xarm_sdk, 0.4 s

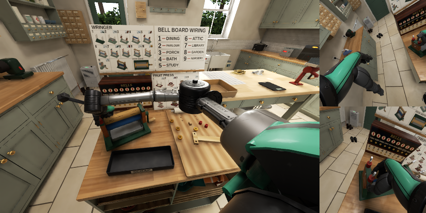R 575 21 194, 15 28 -95, 89 -46 0, 21, tips 15 21 124, 15 72 126, 6 43 74, -10 40 66, -22 39 60. L 420 338 505, 0 0 -100, -100 0 0, 96, tips 15 12 123, 21 -106 124, 4 -106 125, -13 -107 122, -28 -104 102. Base. Head -29 35. Camera 90 -43 571, 70 -40 -59, -49 -87 1
right.set_servo_cartesian([574.8, 21.5, 193.6, 179.9, -18.4, 62.9])
right.set_gripper_position(187)
right.move_thumb(14.9, 21.4, 124.1)
right.move_index(14.9, 71.8, 125.5)
right.move_middle(6.0, 43.3, 73.8)
right.move_ring(-9.8, 39.9, 66.4)
right.move_little(-21.5, 38.8, 59.8)
left.set_servo_cartesian([419.6, 337.8, 505.2, 179.9, 0.0, -90.0])
left.set_gripper_position(850)
left.move_thumb(15.0, 12.0, 123.1)
left.move_index(21.1, -105.7, 124.2)
left.move_middle(4.0, -106.2, 125.3)
left.move_ring(-12.5, -106.9, 121.5)
left.move_little(-28.1, -104.4, 102.2)
base.move(0.0, 0.0, 0.0)
head.move(-29.3, 34.9)

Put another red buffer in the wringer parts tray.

right.set_servo_cartesian([574.8, 21.4, 193.8, 179.9, -18.4, 62.9])
right.set_gripper_position(114)
right.move_thumb(14.9, 25.4, 124.1)
right.move_index(15.2, 63.5, 125.6)
right.move_middle(6.3, 43.7, 73.9)
right.move_ring(-9.8, 40.8, 66.4)
right.move_little(-21.3, 38.8, 59.8)
left.set_servo_cartesian([419.4, 337.9, 505.2, 179.9, 0.0, -90.0])
base.move(-0.2, 0.1, 0.0)
